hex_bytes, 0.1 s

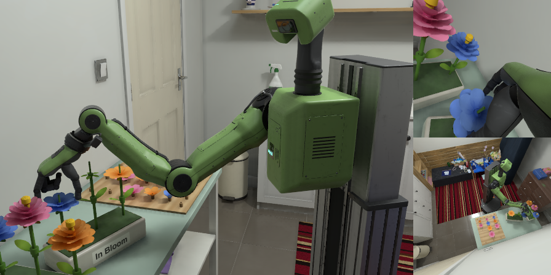R -383 435 865, 1 100 -1, -93 0 -37, 52, tips 14 1 124, 14 93 125, 6 43 73, -10 40 65. Base. Camera 643, 0 30 95, 100 1 0

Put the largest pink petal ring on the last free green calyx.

8047FD7E680080080073F80C806801800800800800800800800800800800800800
